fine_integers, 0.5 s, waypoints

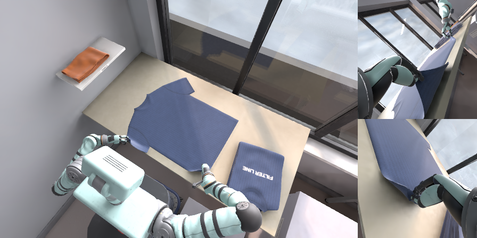R 380 -247 40, 2 1 -100, 88 47 2, 0, tips 16 37 102, 18 49 105, 8 47 105. L 300 261 82, 42 -45 -79, -54 58 -61, 0, tips 11 -47 99, 17 -34 100, 0 -46 105. Base. Camera 140 -255 1151, 38 25 -89, 50 -87 -3
38038,-24739,4027,16118,26869,298,0,1569,3695,10167,1849,4884,10510,770,4679,10504,29955,26129,8159,-10158,25759,-8785,0,1079,-4650,9871,1680,-3360,9998,34,-4614,10484,0,0,0

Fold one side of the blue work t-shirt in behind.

39053,-24745,5074,16166,26983,5,0,1838,6668,8253,1635,2416,9166,452,3362,9787,34787,25860,13112,-10533,26578,-7451,0,1786,-6823,8242,1559,-2196,9145,372,-3404,9823,8,-20,4
